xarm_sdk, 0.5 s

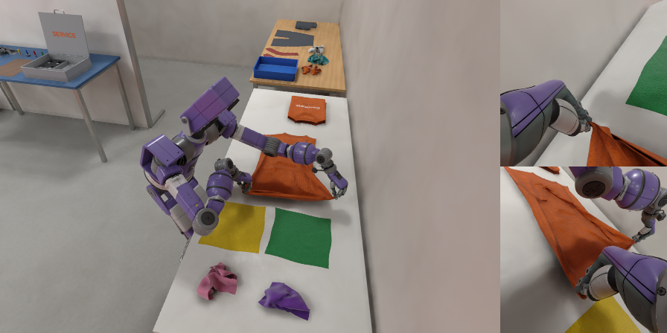R 300 88 869, -2 -1 -100, 60 80 -2, 0, tips 13 49 122, 22 46 124, 1 50 127, -13 47 122. L 726 302 873, 9 -2 -100, -98 16 -9, 0, tips 14 -42 125, 22 -52 126, 5 -45 125, -13 -47 122. Base. Camera 891 -806 1956, -40 64 -66, 84 54 2
right.set_servo_cartesian([300.2, 88.3, 869.3, -178.8, -0.3, 143.0])
right.set_gripper_position(0)
right.move_thumb(12.7, 49.4, 122.0)
right.move_index(21.6, 45.9, 124.2)
right.move_middle(1.4, 49.9, 126.6)
right.move_ring(-12.8, 47.3, 121.7)
left.set_servo_cartesian([725.6, 302.2, 873.2, -175.0, -0.1, -99.2])
left.set_gripper_position(0)
left.move_thumb(13.8, -41.7, 124.6)
left.move_index(21.9, -51.9, 126.1)
left.move_middle(4.6, -45.0, 124.8)
left.move_ring(-13.0, -47.1, 121.7)
base.move(0.0, 0.0, 0.0)

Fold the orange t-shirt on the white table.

right.set_servo_cartesian([304.9, 79.3, 833.2, -177.3, -0.4, 141.9])
right.move_thumb(19.2, 78.1, 105.0)
right.move_index(18.0, 27.2, 114.3)
right.move_middle(5.5, 36.7, 119.2)
right.move_ring(-12.8, 47.7, 121.7)
left.set_servo_cartesian([729.4, 293.5, 840.0, -174.6, 0.0, -97.9])
left.move_thumb(20.0, -78.4, 104.4)
left.move_index(18.6, -27.4, 114.2)
left.move_middle(5.1, -35.5, 119.1)
base.move(0.0, 0.1, 0.0)
